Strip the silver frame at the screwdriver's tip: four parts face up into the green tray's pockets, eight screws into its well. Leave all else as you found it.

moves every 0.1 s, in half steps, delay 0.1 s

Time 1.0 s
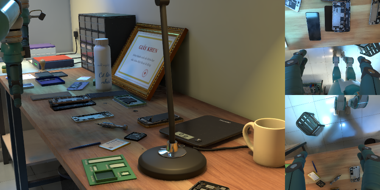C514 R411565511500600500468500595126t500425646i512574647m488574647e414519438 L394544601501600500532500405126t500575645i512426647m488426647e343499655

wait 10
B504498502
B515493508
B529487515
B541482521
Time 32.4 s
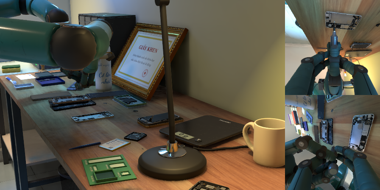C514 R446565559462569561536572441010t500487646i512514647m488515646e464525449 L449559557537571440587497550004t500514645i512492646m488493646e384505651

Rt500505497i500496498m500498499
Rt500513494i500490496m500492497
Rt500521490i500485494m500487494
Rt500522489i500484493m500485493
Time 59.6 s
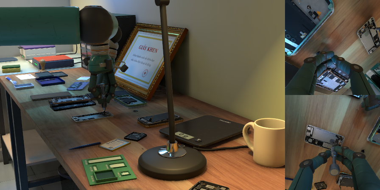C514 R464582561500600500567500574005t500489645i512511646m488512646e470517487 L460588599481595477466472410000t500506645i512496646m488497646e401526635

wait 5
R500496500
R500492500
hold
hold
hold
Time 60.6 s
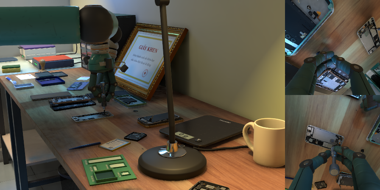C514 R464581561500600500567500574005t500489645i512511646m488512646e470517487 L460588599481595477466472410000t500506645i512496646m488497646e401526635

R498500500
hold
R500502500
R500504500
R500506500
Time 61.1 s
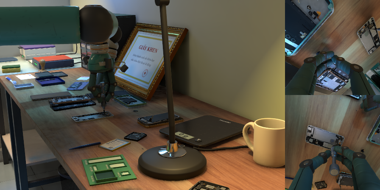C514 R464581561500600500567500574005t500489645i512511646m488512646e470517487 L460588599481595477466472410000t500506645i512496646m488497646e401526635

hold
R500504500
hold
Rt500515493m500487494
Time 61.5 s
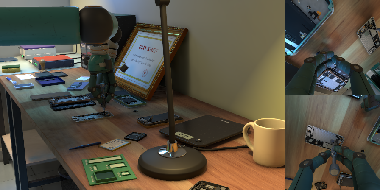C514 R464582561501600500567499574005t500489645i512511646m488512646e470517487 L460588599481595477466472410000t500506645i512496646m488497646e401526635

Rt500517492i500487494m500486493
Rt500519491i500485494m500484493
Rt500520490i500485493
hold
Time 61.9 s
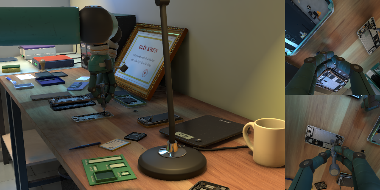C514 R464582561500600500567499574005t500490645i512511646m488511646e470517487 L460588599481595477467472410000t500506645i512496646m488497646e401526635

Rt500519490
hold
hold
hold
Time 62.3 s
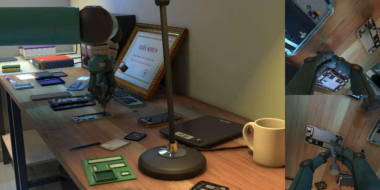C514 R464582561501600500567499574005t500490645i512511646m488512646e470517487 L460588599481595477466472410000t500506645i512496646m488497646e401526635

hold
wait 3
R500498500
R500494500
R500494500t500517492i500486494m500485493
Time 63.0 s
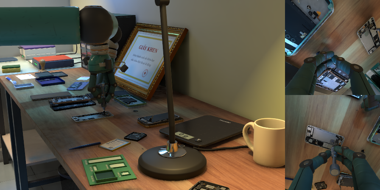C514 R464582561500600500567500574005t500490645i512511646m488512646e470517487 L460588599481595477467472410000t500506645i512496646m488497646e401526635

Rt500513494i500489496m500488495
hold
R498500498
hold
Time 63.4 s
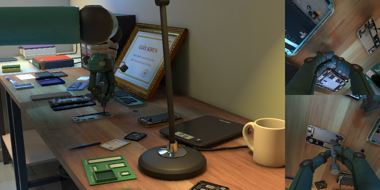C514 R464581561500600500567500574005t500489645i512512646m488512646e470517487 L460588599481595477466472410000t500506645i512496646m488497646e401526635

R500502500
R500504500
R500506500
hold
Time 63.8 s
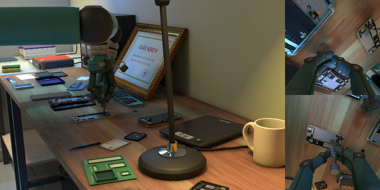C514 R464582561500600500567500574005t500489645i512512646m488512646e470517487 L460588599481595477467472410000t500506645i512496646m488497646e401526635

R500504500
hold
Rt500514493i500488495m500487494
Rt500516492i500487494m500486493
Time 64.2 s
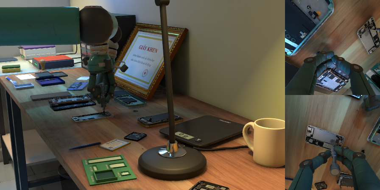C514 R464582561501600500567499574005t500489645i512512646m488512646e470517487 L460588599481595477466472410000t500506645i512496646m488497646e401526635

Rt500518491i500485494m500484493
Rt500519490i500484493
Rm500484493
hold
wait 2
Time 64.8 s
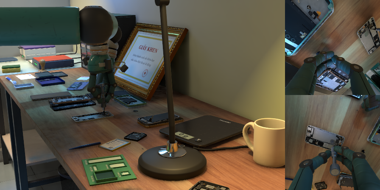C514 R464582561501600500567499574005t500490645i512511646m488511645e470517487 L460588599481595477466472410000t500506645i512496646m488497646e401526635

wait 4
R500504498498470500500
R502504498498438500500
R504504497498414502500
R504504497500402502500e500496498
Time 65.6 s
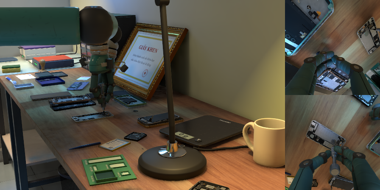C514 R464582561500600500535500594005t500490645i512511646m488511645e470518487 L460588599481595477466472410000t500506645i512496646m488497646e401526635

R504504499500396500500
R504504499500394500500
R504504501498396500500
R504504501498396500500
